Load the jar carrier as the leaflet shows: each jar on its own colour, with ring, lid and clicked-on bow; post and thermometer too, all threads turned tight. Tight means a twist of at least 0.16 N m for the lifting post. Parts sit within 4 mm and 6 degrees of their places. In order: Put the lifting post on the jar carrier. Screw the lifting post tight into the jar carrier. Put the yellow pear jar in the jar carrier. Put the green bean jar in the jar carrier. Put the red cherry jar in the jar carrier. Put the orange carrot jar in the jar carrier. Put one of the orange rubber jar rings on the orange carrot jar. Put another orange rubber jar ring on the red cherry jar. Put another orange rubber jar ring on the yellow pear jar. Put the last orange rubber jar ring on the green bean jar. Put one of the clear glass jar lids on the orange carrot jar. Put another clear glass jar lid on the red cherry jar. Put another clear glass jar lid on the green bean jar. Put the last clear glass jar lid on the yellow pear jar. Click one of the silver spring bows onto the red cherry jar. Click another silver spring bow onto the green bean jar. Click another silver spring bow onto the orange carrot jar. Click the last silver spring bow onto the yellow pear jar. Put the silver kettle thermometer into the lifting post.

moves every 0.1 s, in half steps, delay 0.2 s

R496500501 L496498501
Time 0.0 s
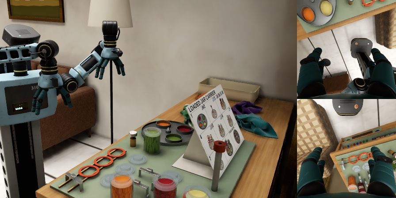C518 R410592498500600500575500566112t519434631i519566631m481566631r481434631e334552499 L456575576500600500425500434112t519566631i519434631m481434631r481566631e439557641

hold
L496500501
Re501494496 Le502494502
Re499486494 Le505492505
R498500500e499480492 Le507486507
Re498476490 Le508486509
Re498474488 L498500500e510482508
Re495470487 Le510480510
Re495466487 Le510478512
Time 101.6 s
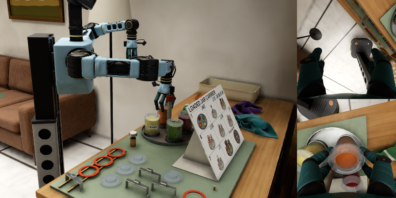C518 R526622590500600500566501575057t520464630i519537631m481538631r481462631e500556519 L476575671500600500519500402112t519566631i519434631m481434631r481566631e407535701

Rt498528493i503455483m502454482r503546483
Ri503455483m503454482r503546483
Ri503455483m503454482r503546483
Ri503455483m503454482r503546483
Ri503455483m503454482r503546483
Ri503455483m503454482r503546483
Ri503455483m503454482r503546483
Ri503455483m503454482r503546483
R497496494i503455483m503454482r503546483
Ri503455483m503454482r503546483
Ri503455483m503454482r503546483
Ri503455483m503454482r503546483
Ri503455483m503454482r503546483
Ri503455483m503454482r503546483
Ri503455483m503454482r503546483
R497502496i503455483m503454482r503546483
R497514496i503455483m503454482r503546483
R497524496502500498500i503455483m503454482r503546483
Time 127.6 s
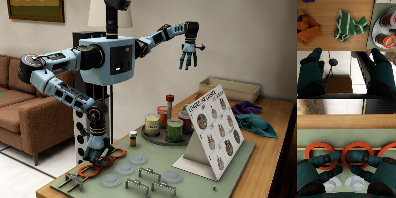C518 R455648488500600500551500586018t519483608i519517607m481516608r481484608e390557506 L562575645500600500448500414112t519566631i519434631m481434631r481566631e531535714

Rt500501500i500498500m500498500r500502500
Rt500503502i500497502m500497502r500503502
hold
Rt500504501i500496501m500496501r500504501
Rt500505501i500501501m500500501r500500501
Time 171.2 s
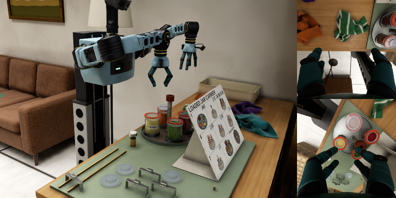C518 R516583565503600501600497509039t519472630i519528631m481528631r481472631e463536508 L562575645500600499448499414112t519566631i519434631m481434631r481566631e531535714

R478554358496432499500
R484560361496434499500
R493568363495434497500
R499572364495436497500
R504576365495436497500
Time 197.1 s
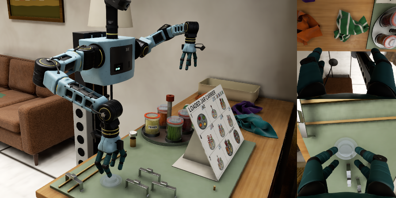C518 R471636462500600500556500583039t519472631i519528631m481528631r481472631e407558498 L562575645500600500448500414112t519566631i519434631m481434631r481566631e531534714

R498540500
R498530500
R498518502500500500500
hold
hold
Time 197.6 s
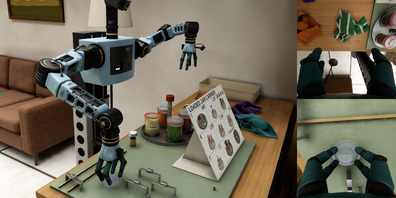C518 R471644462500600500556500583039t519472631i519528631m481528631r481472631e409558497 L562575645500600500448500414112t519566631i519434631m481434631r481566631e531535714

Rt500506500i500494500m500494500r500506500
Rt500512500i500488500m500488500r500512500
Rt500512500i500488500m500488500r500512500
Rt500506500i500494500m500495500r500506500
Rt500505498i500493497m500493497r500508497
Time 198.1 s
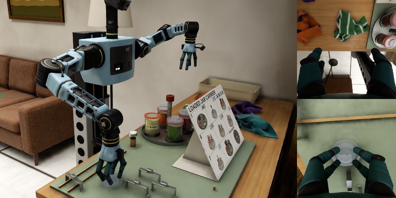C518 R471644462500600500556500583026t519479631i519521631m481521631r481478631e410559497 L562575645500600500448500414112t519566631i519434631m481434631r481566631e531534714

Rt500512494i500482492m500483492r500518492
Rt500516492i500475488m500476488r500525488
Ri500477489m500478489
Rm500479490r500523490
Rr500522490
hold
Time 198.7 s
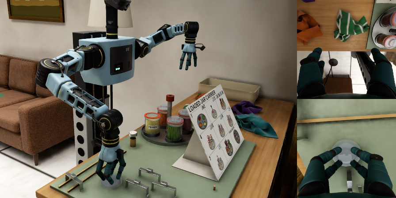C518 R471644462500600500556500583020t519481630i519518630m481517630r481482630e410559497 L562575645500600500448500414112t519566631i519434631m481434631r481566631e531534714

hold
R502490510
R506480521
R514468544500498500500
R525458569
R534452595500496500500
R541446612500496500500
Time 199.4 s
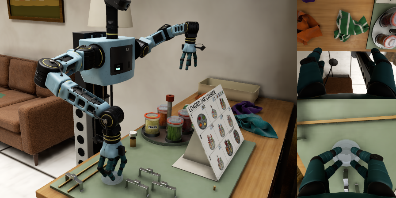C518 R472642466500600500556500583020t520482630i519518630m481517630r481482630e409558497 L562575645500600500448500414112t519566631i519434631m481434631r481566631e531534714

R545446624500494502500
R548446627
R548446629502494502500
R549446631502494500500
R547448632502494500500
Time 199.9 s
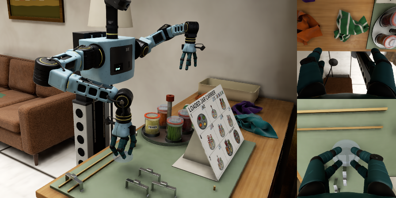C518 R481632488499600499553501585020t520482629i519518630m481517630r481482630e407557498 L562575645500600500448500414112t519566631i519434631m481434631r481566631e531534714

R547450632502494500500e559488487
R547450632502494500500e573486487
R549450631e584482491
R549452631502494500500e592482493
R549454633
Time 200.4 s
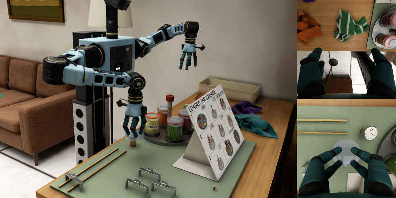C518 R490621514500600499550501587020t520482629i519518630m481517630r481482630e416555496 L562575645500600500448500414112t519566631i519434631m481434631r481566631e531534714

R549456633502494500500
R547458636502494500500
R547462636502494500500
R547468634502494500500t499513495i501478490m501479490r501523489e626480534
R543480624502494500500e622484545
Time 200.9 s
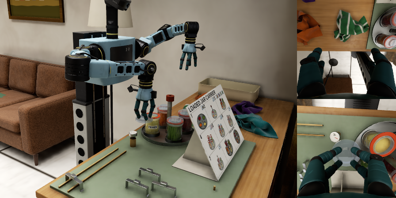C518 R500613540500600499547501588020t520482629i519518630m481517630r481482630e436552496 L562575645500600500448500414112t519566631i519434631m481434631r481566631e531534714

R539494611e606488546
R527512580
R515522550
R506522523
hold
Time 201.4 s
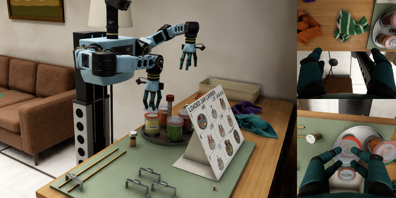C518 R509611562499600499544501590020t519482630i519518630m481517630r481482630e459549503 L562575646500600500448500414112t519566631i519434631m481434631r481566631e531534714

R498504502
hold
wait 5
R495500497
hold
hold
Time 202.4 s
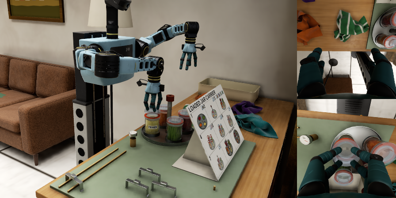C518 R509613564500600500544500590020t519482630i519518630m481517630r481482630e462550505 L562575646500600500448500414112t519566631i519434631m481434631r481566631e531535714

hold
hold
R498508500500498500500
R498518498
R498524498
R496522499t499510497i501483493m501484493r501517493
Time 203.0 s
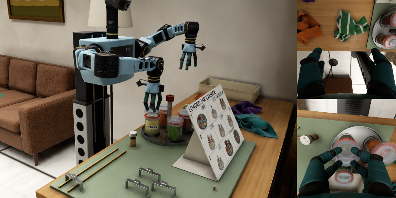C518 R509614563500600500544500590020t519482630i519518630m481517630r481482630e461551504 L562575646500600500448500414112t519566631i519434631m481434631r481566631e531535714

R496514501t500503499i500494498m500494498r500506498
R498506500500500498500t500499500i500501500m500501500r500499500
Rt500497500i500503500m500503500r500497500
Rt500497500i500503500m500504500r500497500
hold
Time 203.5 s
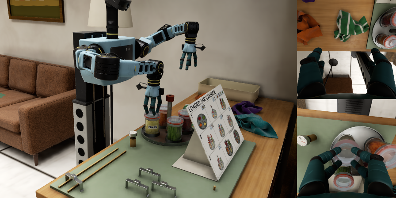C518 R509618563499600500543500590023t519480630i519519630m481518630r481481630e461553504 L562575645500600500448500414112t519566631i519434631m481434631r481566631e531535714

Rt500498500i500502500r500498500
Rt500500499i500501500r500499500
Rt500499500i500502500m500502500r500498500
Rt499498501i500502501m500503501
Ri500503501r500498501
Rt499498501m500503501r500498501
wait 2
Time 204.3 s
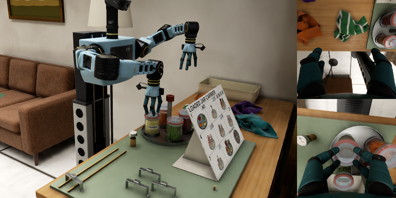C518 R509617563500600500543500590034t518475631i519525631m481525631r481475631e461553504 L562575646500600500448500414112t519566631i519434631m481434631r481566631e531535714

R490482492500504500500i500501500
R484464479500510500500t500501500i500499500m500499500r500501500
R467454451500522500500m500499500
R453456423500534500500i500499500
R441470401500544500500
R439482389500550500500
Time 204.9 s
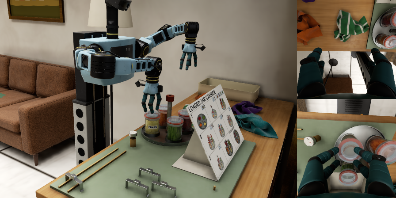C518 R506612559500600500549500587033t518475631i519525631m481525631r481475631e458551502 L562575646500600500448499414112t519566631i519434631m481434631r481566631e531535714

R440496383500552502500t500499500e373500473
R446504382498552502500
R452510383498552502500
R458512382498554502500
R464516381498554502500
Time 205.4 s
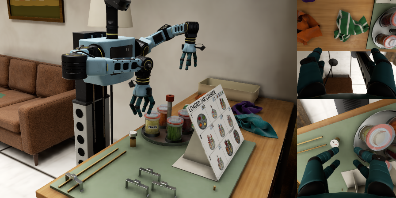C518 R496610537501600501575499566034t518475631i519525631m481525631r481475631e434550495 L562575645500600500448500414112t519566631i519434631m481434631r481566631e531535714

R468520380498554500500
R476522378498552500500
R480522378498552500500
R485524377498554500500
R491524376498554500500
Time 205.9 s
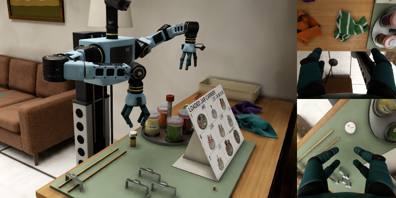C518 R489613513500600501594500535034t518475631i519525631m481525631r481475631e416553496 L562575645500600500448500414112t519566631i519434631m481434631r481566631e531535714

R498526376498554500500
R502528376498552500500e513502495
R508528377498552500500e527500493
R514530375498552500500e539498493
R520530374498554498500
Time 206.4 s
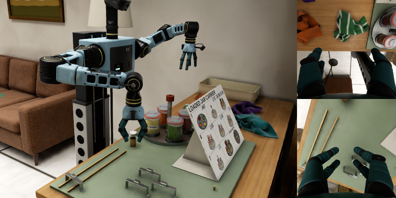C518 R489618489500600501600500499034t518475631i519525631m481525631r481475631e413555496 L562575645500600500448500414112t519566631i519434631m481434631r481566631e531535714

R525530373496554499500
R528530377496552499500
R530530387496546501500
R528528409496538501500
R522524433496528499500
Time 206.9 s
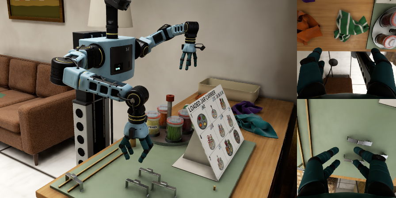C518 R493624466500600502594501466034t518475631i519525631m481525631r481475631e423555495 L562575645500600500448500414112t519566631i519434631m481434631r481566631e531534714

R513516461
R505508483496508499500
R501502496
hold
hold
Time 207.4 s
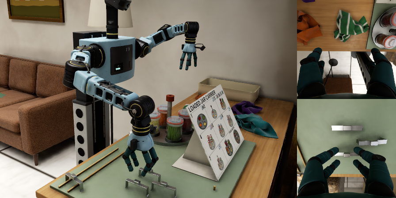C518 R497628453500600500586500449034t518475631i519525631m481525631r481475631e435558496 L562575645500600500448500414112t519566631i519434631m481434631r481566631e531535714

R498498500500500500500
hold
hold
hold
hold
R500500502
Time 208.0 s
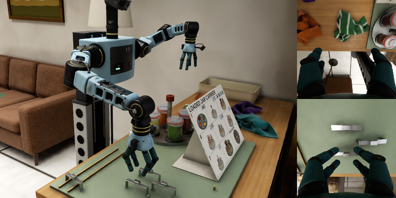C518 R497628453500600500586500449034t518475631i519525631m481525631r481475631e435558496 L562575645500600500448500414112t519566631i519434631m481434631r481566631e531534714

R501500504
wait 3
R498508502500502500500
R500522502
R500536502500504498500
R500542500
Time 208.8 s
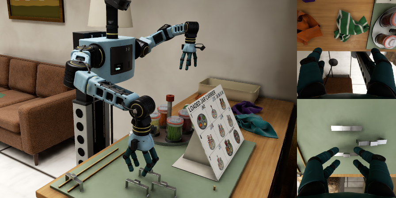C518 R497629453500600500586500449034t518475631i519525631m481525631r481475631e435558496 L562575645500600500448500414112t519566631i519434631m481434631r481566631e531534714

R498540500
R498530500
R498518502
R498508502
hold
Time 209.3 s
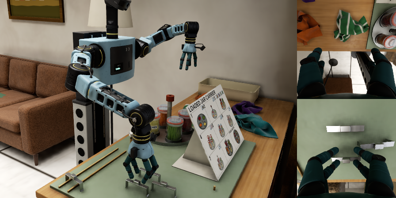C518 R497636453500600500585500447034t518475631i519525631m481525631r481475631e437561496 L562575645500600500448500414112t519566631i519434631m481434631r481566631e531535714

Rt500505500i500495500m500495500r500505500
hold
Ri500495500m500495500r500505500
Rt500505500i500495500m500495500r500505500
Ri500495500m500495500r500505500
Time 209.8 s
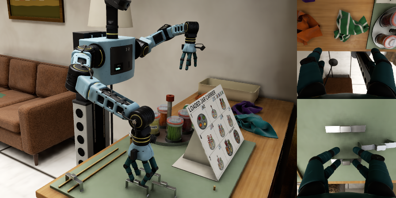C518 R498638453501600500585500447027t518478631i519522631m481522631r481478631e437562496 L562575645500600500448500414112t519566631i519434631m481434631r481566631e531535714

Rt500505500i500495500m500495500r500505500
Rt500505500i500495500m500499500r500501500
Rt500505500i500495500
Rt500505500i500495500r500500499
Rt500505500i500495500
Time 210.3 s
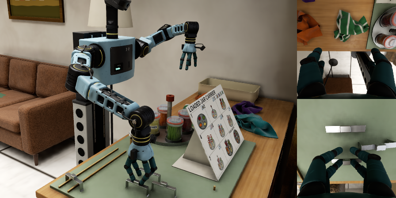C518 R497637453501600500585500447014t518485631i519515631m481518632r481482632e437562496 L562575645500600500448500414112t519566631i519434631m481434631r481566631e531534714

Rt500505500i500495500
Rt500505500i500495500
Rt500505500i500495500
Rt500502499i500495498m500493498r500506499
Rt500511494i500482490m500479491r500520492
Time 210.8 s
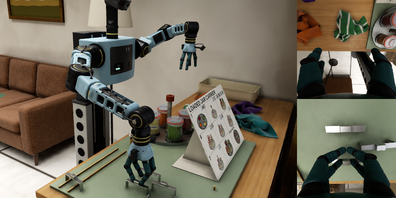C518 R498638453501600500585499447000t518492631i519508631m481518632r481481631e437562496 L562575645500600500448500414112t519566631i519434631m481434631r481566631e531534714

Rt500506496i500489494m500486495r500513496
Rt500500499i500497498m500495498r500504498
Ri500498499r500504499
hold
Ri500498499
hold
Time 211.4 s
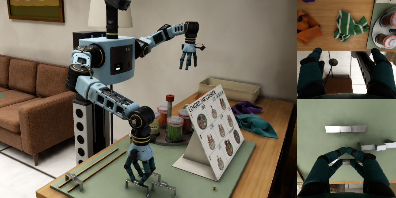C518 R497638453501600500585500447000t518493630i519506631m481516631r481482631e437562496 L562575645500600500448500414112t519566631i519434631m481434631r481566631e531534714

hold
hold
hold
hold
Ri500497499
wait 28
R496484503
R492472503
R477464508
R462470513500500502500e458480493
R457486512e460484495
R467504510
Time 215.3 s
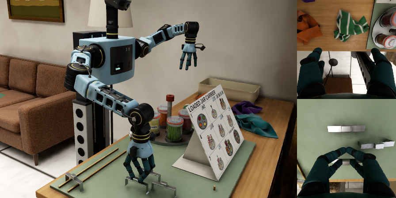C518 R497635453501600500585499447000t518493630i519506631m481516631r481482631e435560496 L562575645500600500448500414112t519566631i519434631m481434631r481566631e531534714

R481510506
hold
hold
hold
hold
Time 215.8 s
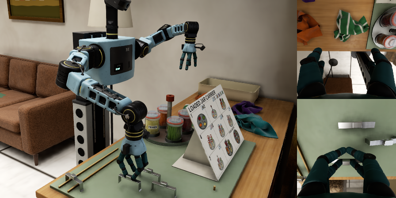C518 R491634455500600500585500447000t518493630i519506631m481516631r481482631e429559495 L562575645500600500448500414112t519566631i519434631m481434631r481566631e531535714

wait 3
R500504502
R500510502
R498516500498500498500
R498516500
hold
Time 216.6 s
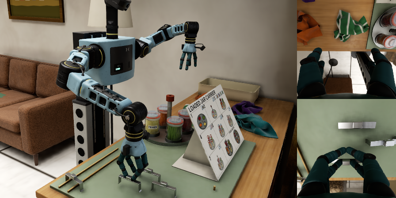C518 R491635455500600500585501447000t518493630i519506631m481516631r481482631e429559495 L562575645500600500448500414112t519566631i519434631m481434631r481566631e531535714

R498506502500500500500
hold
hold
hold
hold
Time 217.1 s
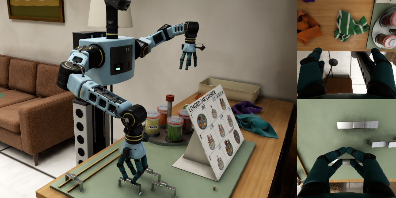C518 R491637455500600500585500447000t518493630i519506631m481516631r481482631e429560495 L562575645500600500448500414112t519566631i519434631m481434631r481566631e531535714

hold
Rt500498500i500501499m500497499r500503499
Rt500490501i500510500m500503500r500498499
Rt500484501i500517501m500508500r500494500
Rt500485501i500517501m500508500r500494500
hold
R498498500
hold
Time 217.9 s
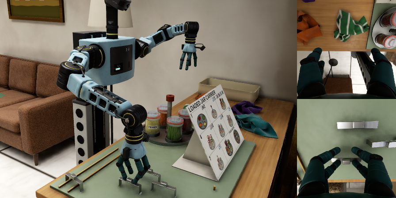C518 R491637455500600500585500447028t518477631i519521631m481523631r481477631e429560495 L562575645500600500448500414112t519566631i519434631m481434631r481566631e531535714

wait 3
R498498502
hold
hold
R498484502
R498470502
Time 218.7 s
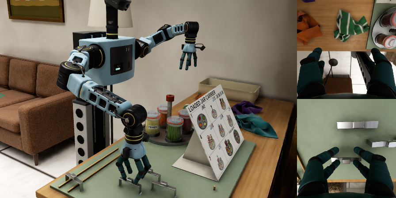C518 R491637455500600500585500447034t518475631i519525631m481525631r481475631e429560495 L562575645500600500448500414112t519566631i519434631m481434631r481566631e531535714

R498454502
R498448502
R498458502
R498472502
hold
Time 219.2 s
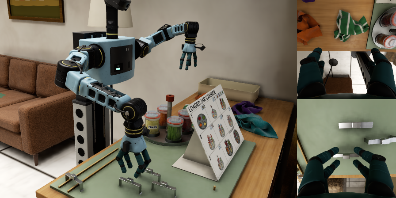C518 R491630455500600499585500447034t518475631i519525631m481525631r481475631e428558495 L562575645500600500448500414112t519566631i519434631m481434631r481566631e531535714

hold
hold
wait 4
R498510502
R500524502
R500538502
